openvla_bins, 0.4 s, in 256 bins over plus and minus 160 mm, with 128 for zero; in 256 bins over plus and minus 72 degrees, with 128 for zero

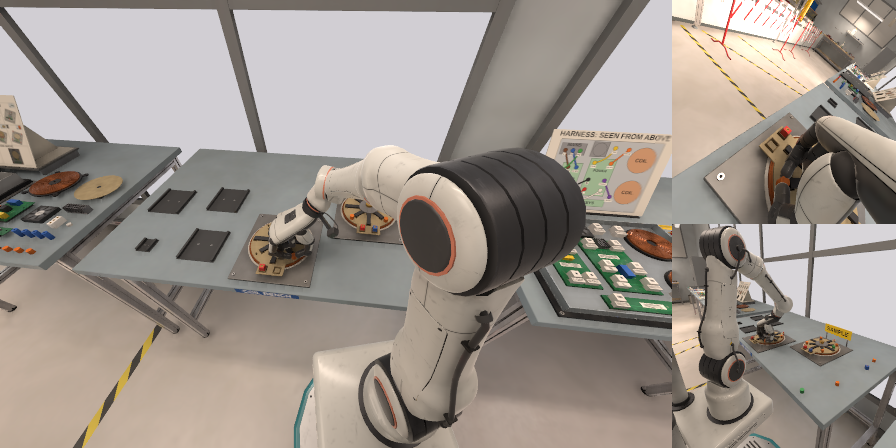R -138 106 726, 0 68 73, -99 11 -10, 1, tips 25 49 154, 26 80 156, 9 64 89, -15 60 80, -31 59 72. Base. Head -8 47. Camera 630, 0 -68 -73

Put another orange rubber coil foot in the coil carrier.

128 127 127 128 128 128 1 127 117 133 126 139 134 128 128 128 128 128 128 128 128 128 128 128 128 128 128
